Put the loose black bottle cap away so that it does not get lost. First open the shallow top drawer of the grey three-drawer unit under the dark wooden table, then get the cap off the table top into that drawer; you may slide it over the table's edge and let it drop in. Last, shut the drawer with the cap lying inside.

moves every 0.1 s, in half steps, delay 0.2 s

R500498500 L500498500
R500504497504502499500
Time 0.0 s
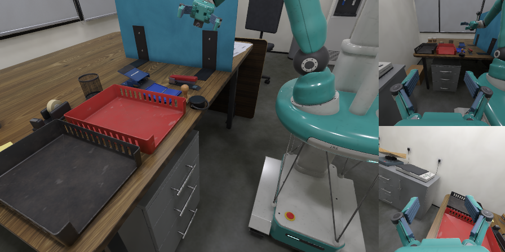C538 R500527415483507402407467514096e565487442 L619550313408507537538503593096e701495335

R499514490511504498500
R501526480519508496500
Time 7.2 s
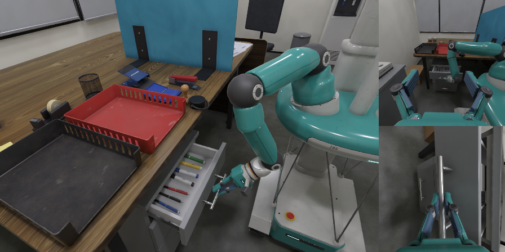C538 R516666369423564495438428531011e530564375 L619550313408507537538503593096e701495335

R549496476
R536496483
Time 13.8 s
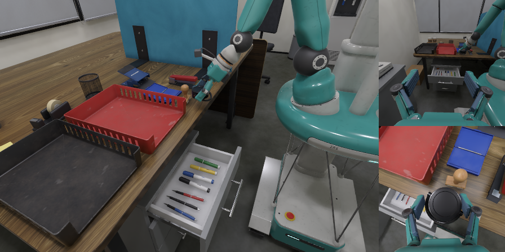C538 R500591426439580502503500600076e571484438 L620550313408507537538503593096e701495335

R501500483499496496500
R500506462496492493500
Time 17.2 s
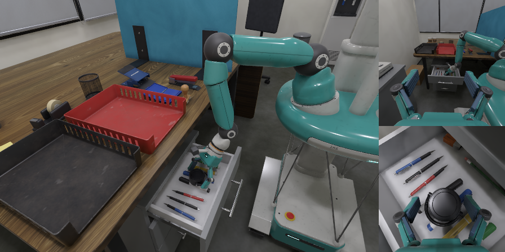C538 R496663381448580471452500588093e516546412 L619550313408507537538503593096e701495335

R532426479505492512500
R545426472511488517500
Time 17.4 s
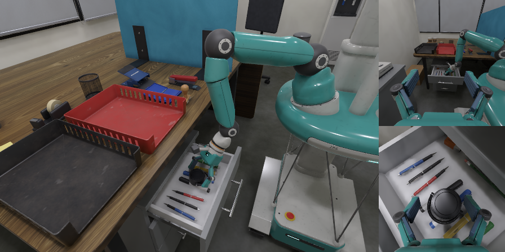C538 R497659380447580471452500588093e517542411 L619550313408507537538503593096e701495335

R555432468515484522484
R562446467519482523500
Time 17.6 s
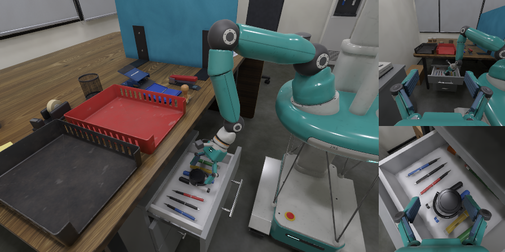C538 R500651378445578471450497586093e520536409 L619550313408507537538503593096e701495335

R566460469522482523469
R578476466526482519500
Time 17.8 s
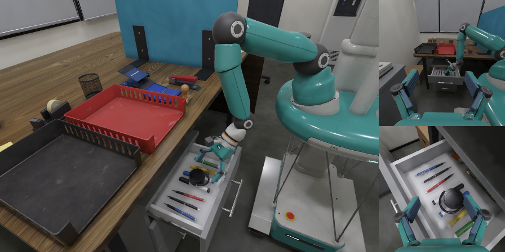C538 R506644375441576472445488583093e523531404 L619550313408507537538503593096e701495335

R585490462528482518462
R589508458526482514500
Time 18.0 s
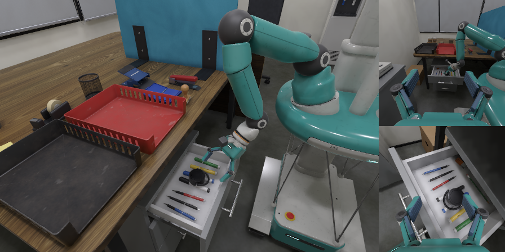C538 R511641372438573473442480579088e526530397 L619550313408507537538503593096e701495335

R589526458524482511473
R582540462522480512500
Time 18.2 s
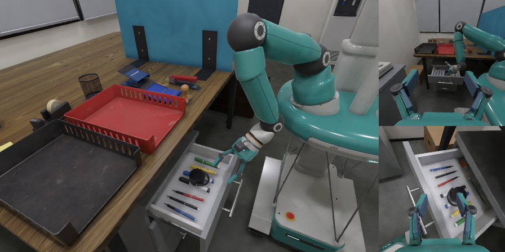C538 R522639367434571476438466571057e531531385 L619550313408507537538503593096e701495335

R573550473524478514500
R549554488526480514500
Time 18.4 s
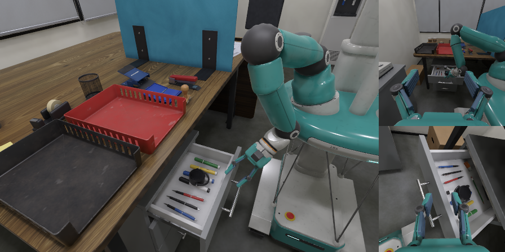C538 R531641363432570478435457563040e538536373 L619550313407507537538503593096e701495335

R521554502528484515500
R492556512526486514500
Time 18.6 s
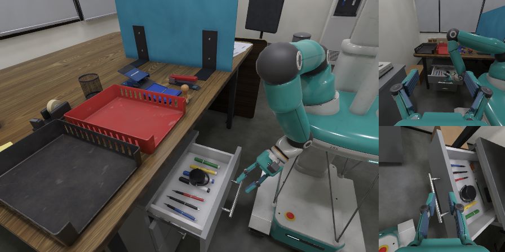C538 R539647360430569479433449554030e546544363 L619550313407507537538503593096e701495335

R473558515524490511500
R463550510517494506500
